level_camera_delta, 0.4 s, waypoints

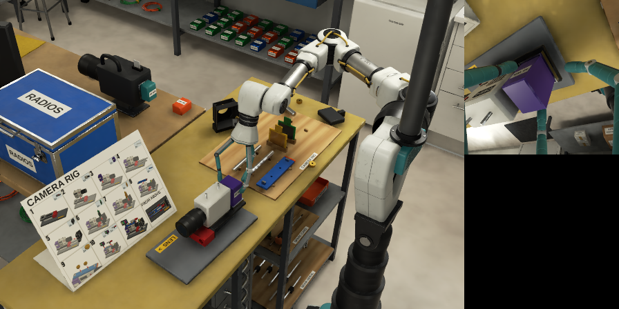R 18 1176 1283, -17 95 -26, 98 14 -16, 80, tips 0 -46 199, 38 22 199, -42 25 200. Base. Camera 1300, 0 64 77, 100 -1 0

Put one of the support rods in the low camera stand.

R506396509500500500498t500501500i500500500m502499500
